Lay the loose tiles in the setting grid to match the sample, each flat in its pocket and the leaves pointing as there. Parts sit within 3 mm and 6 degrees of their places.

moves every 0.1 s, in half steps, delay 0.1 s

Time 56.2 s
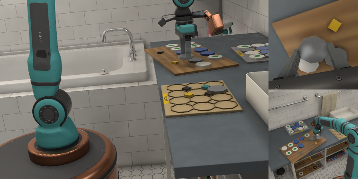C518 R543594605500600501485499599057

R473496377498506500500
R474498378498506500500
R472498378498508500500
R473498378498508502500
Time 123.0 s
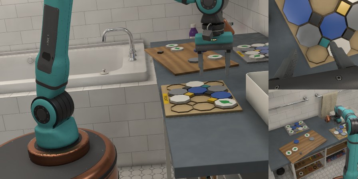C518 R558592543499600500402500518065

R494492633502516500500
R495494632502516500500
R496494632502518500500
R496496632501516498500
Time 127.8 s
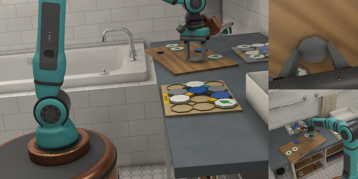C518 R556600625500600500415500553057

R490464421
R489476393500504500500
R487482380500506500500
R486488377497508499500
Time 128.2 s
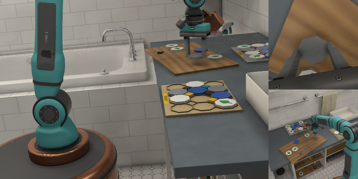C518 R554595608500600501417499555057

R485490378497508499500
R486492378497506500500
R486494377498506501500
R487496376498506501500
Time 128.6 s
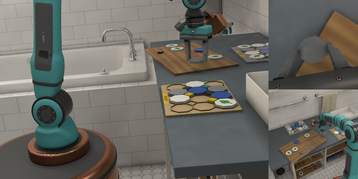C518 R552594586500600501419500559057

R486496376498506501500
R486496378497506500500
R486496377497508500500
R486498379
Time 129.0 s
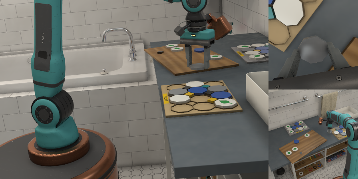C518 R550594566500600501421499562057

R486498378500506500500
R485500378500506500500
R485500377497508500500
R487502377497508500500
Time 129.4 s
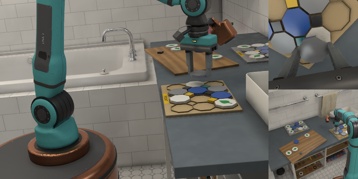C518 R547594544500600501424499565057

R486502379497506500500
R485504379499506501500
R487504379499506501500
R487508386500506500500
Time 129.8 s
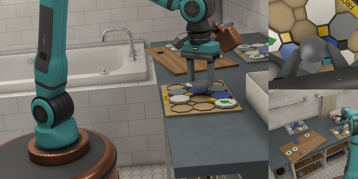C518 R545595519500600501427499569057

R488510398499506499500
R490510421499506499500
R493512445
R496510470499502501500
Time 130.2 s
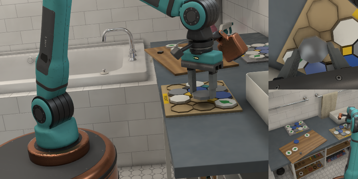C518 R543598503500600501430500571057

R497510486
hold
hold
hold
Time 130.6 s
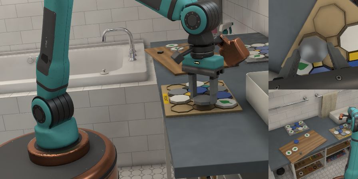C518 R543599501499600500430499572057

hold
hold
hold
R497496503
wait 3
R499506501499502499500
R500514500
R500518500500502500500
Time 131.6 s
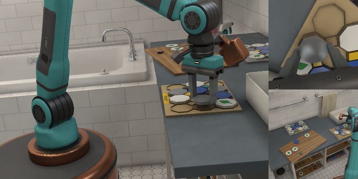C518 R543600502500600500431500572057

R499512499
R497506500
R496502502500500500514
hold
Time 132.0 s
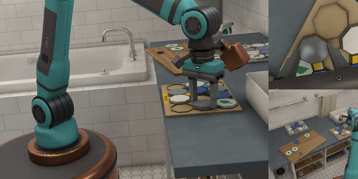C518 R543603501500600500431499572057

hold
R499496501
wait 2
R499480504
R496462513
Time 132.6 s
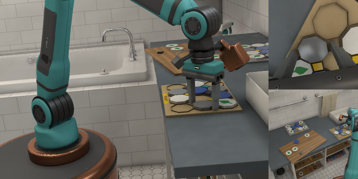C518 R543603501499600500431499572071

R491454547
R488458585499498499489
R484468615
R483476628500494500480
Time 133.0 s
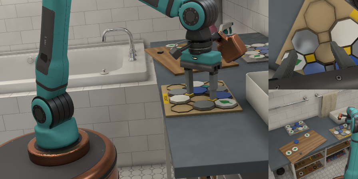C518 R542596511500600500430500572061

R480482632501494499500
R481486633501494499490
R482488636501494499500
R482490634501494501489
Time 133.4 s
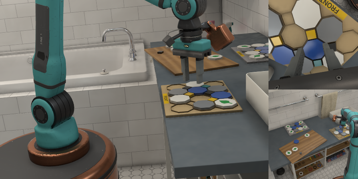C518 R539593535500600499428501569040

R483492635501494501500
R481492635
R481492636501494499500
R481492635501494499500
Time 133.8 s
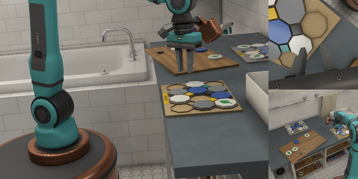C518 R537592556499600499426500567029

R483494635501494499500
R482496635503494500500
R483496635503494500500
R482496635503494500500
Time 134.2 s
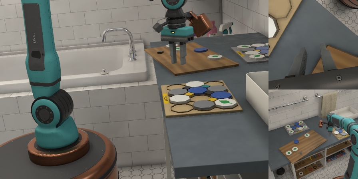C518 R533591584500600499423500564029

R482496636502494499500
R481498636
R482498636502494499500
R483498635503494500500
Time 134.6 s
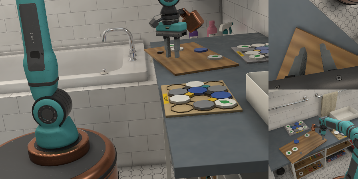C518 R530591608500600499421501561029

R483500636503494500500
R483500635503494500500
R483502636
R484502635502494499500
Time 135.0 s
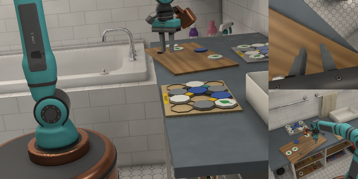C518 R527591632500600500419500558029

R483504635500494500500
R482504635501494502500
R485508631503494501500
R485508622503494501500
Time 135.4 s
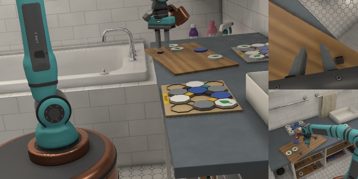C518 R524592657500600499417500555029

R487510599
R491512572
R496512543502498499500
R498510520
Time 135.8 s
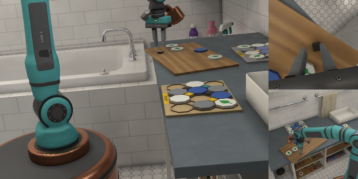C518 R522595673500600499415500553029

R499506506
hold
hold
hold
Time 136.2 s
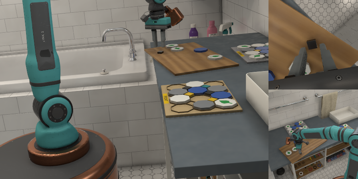C518 R522596675500600500415500553029

hold
hold
R501500497
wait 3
R499514498
R499530498
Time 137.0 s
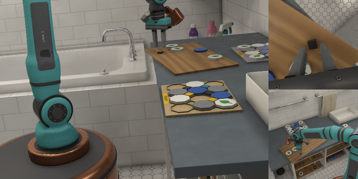C518 R522596675500600500415500553029

R499536498500498500500
R499528498
R499514498
hold
